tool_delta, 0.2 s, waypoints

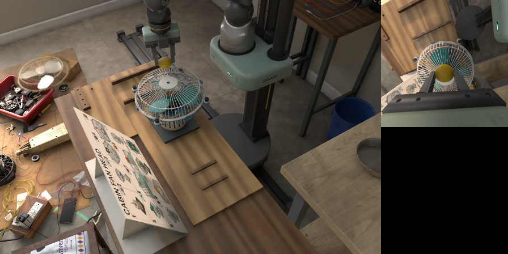R -117 693 900, 0 100 0, 98 0 22, 45. Base. Camera 1797, -3 76 65, 100 4 0

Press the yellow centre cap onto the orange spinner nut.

R467499515500500500490 B500500499
